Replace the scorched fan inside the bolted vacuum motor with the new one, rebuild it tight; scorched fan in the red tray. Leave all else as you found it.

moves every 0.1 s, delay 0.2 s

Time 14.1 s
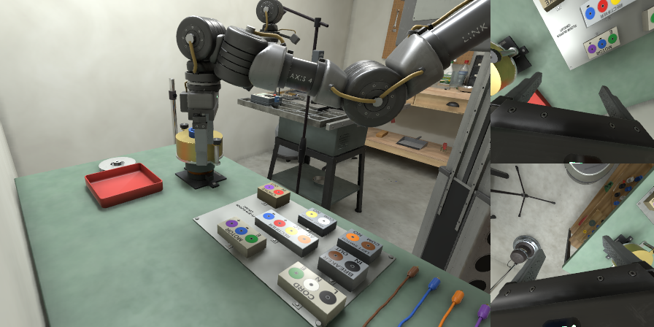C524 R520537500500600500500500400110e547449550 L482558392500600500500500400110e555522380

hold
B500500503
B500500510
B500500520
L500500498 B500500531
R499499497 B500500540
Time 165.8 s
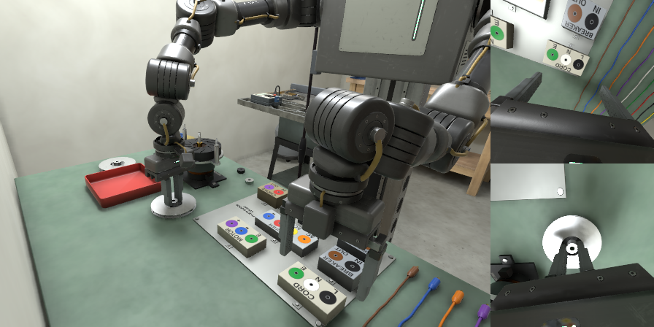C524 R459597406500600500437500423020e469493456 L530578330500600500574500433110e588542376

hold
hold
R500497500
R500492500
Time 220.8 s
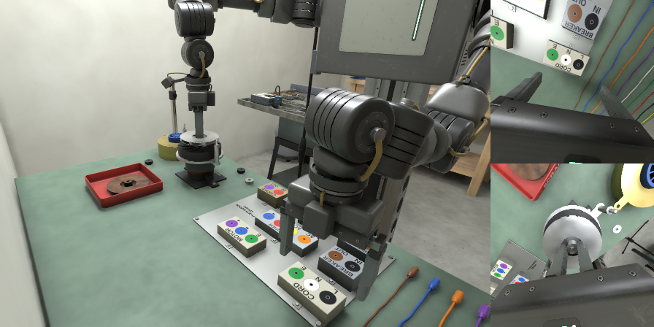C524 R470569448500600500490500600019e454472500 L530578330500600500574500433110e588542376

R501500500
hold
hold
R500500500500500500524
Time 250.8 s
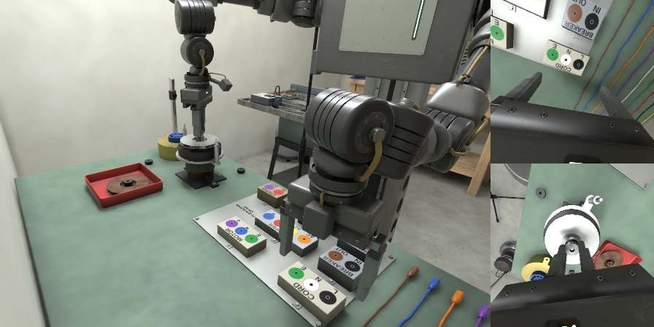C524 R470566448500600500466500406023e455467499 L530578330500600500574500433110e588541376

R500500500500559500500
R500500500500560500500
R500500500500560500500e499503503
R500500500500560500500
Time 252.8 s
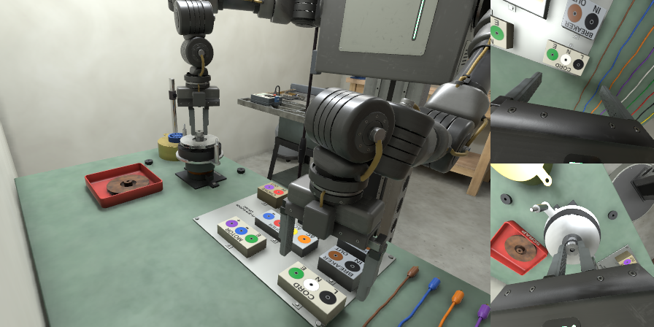C524 R470566448500600500600500499023e454473501 L530578330500600500574500433110e588541376

R500500500500555500500
R500500500500545500500
R500500500500527500500
R500500500500511500500
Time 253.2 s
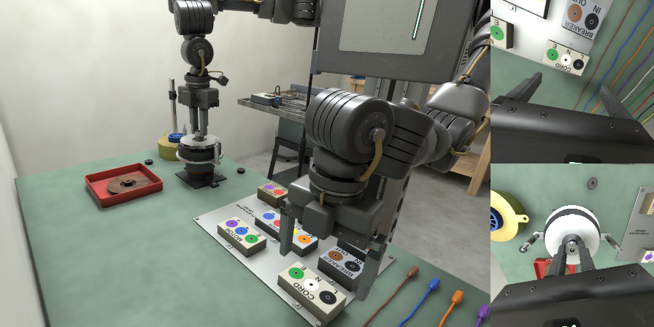C524 R470566448500600500571500430023e454474501 L530578330500600500574500433110e588541376

hold
hold
R500500500500499500511
hold
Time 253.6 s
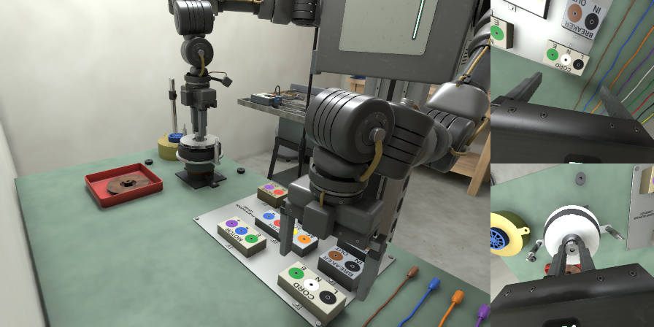C524 R470566448500600500564500423023e454475501 L530578330500600500574500433110e588541376

hold
hold
R500500500500497500500
R500500500500482500500
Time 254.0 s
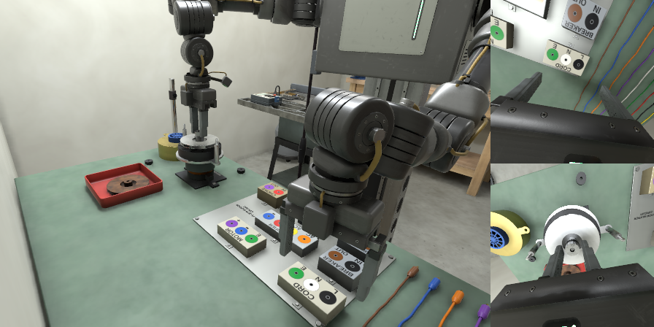C524 R470566448500600500565500424034e454475501 L530578330500600500574500433110e588541376

R500500500500464500500e500494499
R501500500500451500500
R501499500500444500500
R500499500500441500500
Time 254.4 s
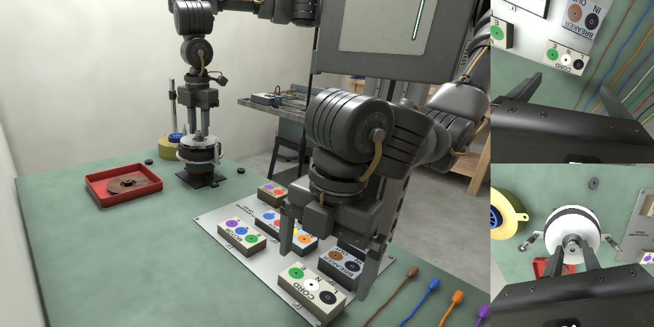C524 R470566448500600500592500460034e454473501 L530578330500600500574500433110e588541376

R500500500500440500500e500495499
R500500500500440500500
R500500500500439501500
R500500500500440501500e500495499
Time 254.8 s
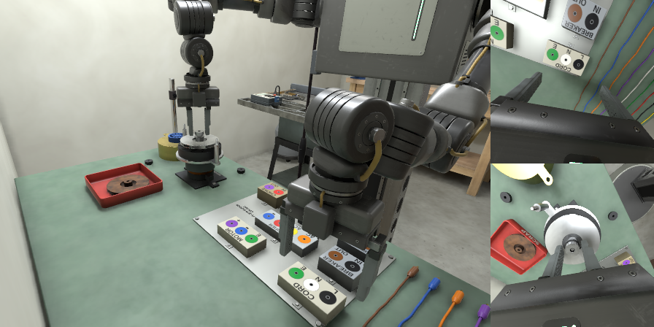C524 R470566448500600500590500544034e454472501 L530578330500600500574500433110e588542376

R500500500500440500500
R500499500500440500500
R501500501500440500500e501495497
R500500500500440500500
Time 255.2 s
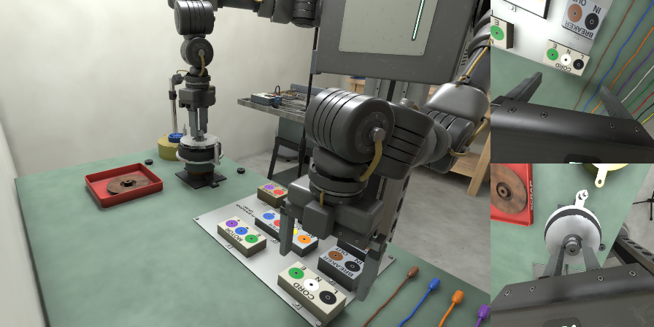C524 R470566448500600500523500597034e454470500 L530578330500600500574500433110e588542376

R500499499500440500500
R500500500500439500500
R501500500500439500500e501495497
R500500500500440500500
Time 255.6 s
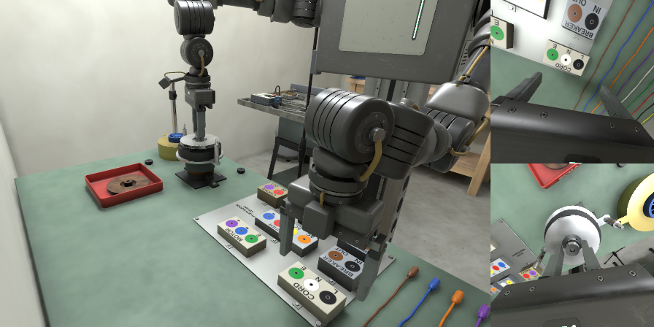C524 R470566448500600500440500580034e454469499 L530578330500600500574500433110e588541376

R500499500500440500500
R500499500500440500500e500495500
R501500501500440500500
R501500500500439500500
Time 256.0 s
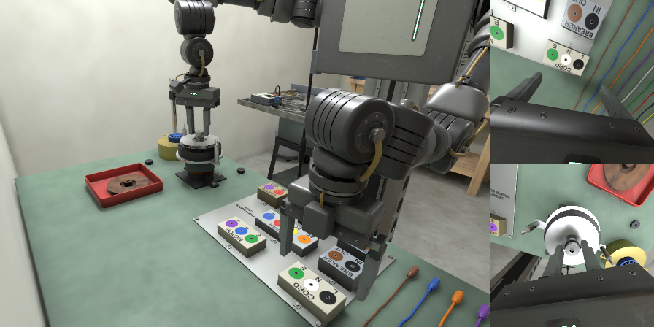C524 R470566448500600500400500505034e455467498 L530578330500600500574500433110e588542376

R500500500500439500500e499504503
R500500500500440500500
R500500500500441500500
R500500500500446500500
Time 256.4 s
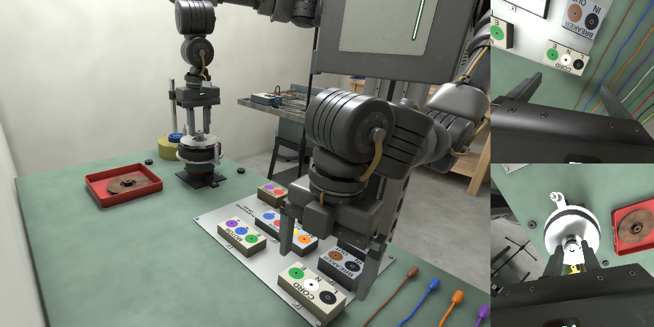C524 R470566448500600500433500426034e455467499 L530578330500600500574500433110e588541376

R500500500500454500500e500495500
R500500500500473500500
R500500500500490500500
hold
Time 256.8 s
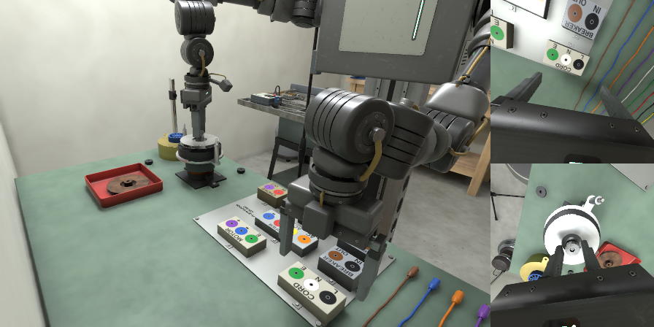C524 R470566448500600500490500400034e455466498 L530578330500600500574500433110e588541376

hold
R500499500500501500466
hold
hold
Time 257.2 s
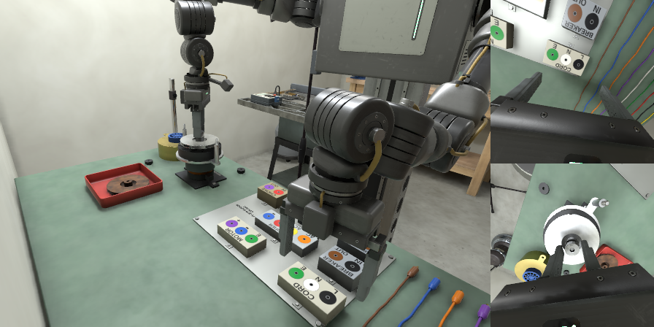C524 R470566448500600500492500400028e455466498 L530578330500600500574500433110e588541376

R501500500
R501500500500503500500
R501500500500518500500
R501500500500536500500
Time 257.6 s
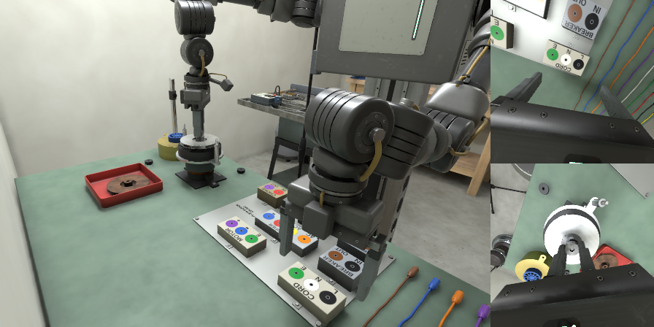C524 R470566448500600500490500401023e455466498 L529578330500600500574500433110e588541376

R501500500500550500500
R501500500500556500500e500501500
R501500500500559500500
R501500500500560500500
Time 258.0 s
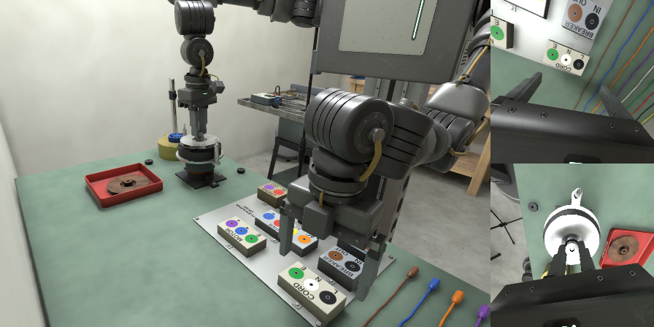C524 R470566448500600500431500427023e455467499 L529578330500600500574500433110e588541376

R500500499500561500500
R500500499500560500500
R500500499500560500500e499503502
R500500499499561500500
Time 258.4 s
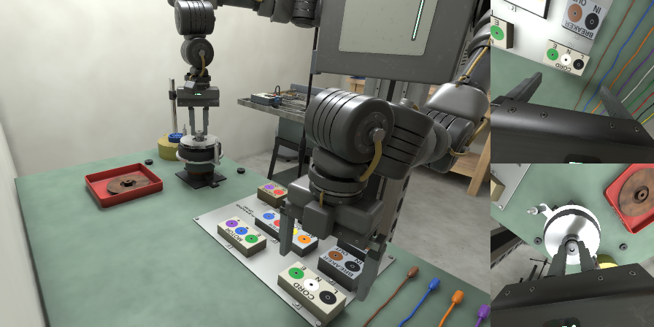C524 R470566448500600500400500506023e454470500 L530578330500600500574500433110e588541376

R500500499499560500500
R500500499500560500500e499502502
R499500500500561500500
R499500500500560500500
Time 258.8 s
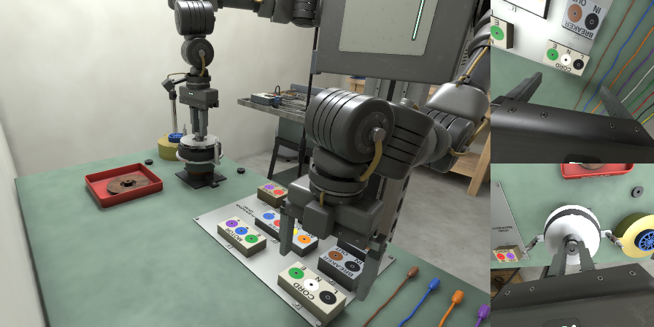C524 R470566448500600500442500581023e454471500 L530578330500600500574500433110e588541376

R499500500500560500500e500503501
R499500500500560500500
R499500500500561500500
R499500500500560500500
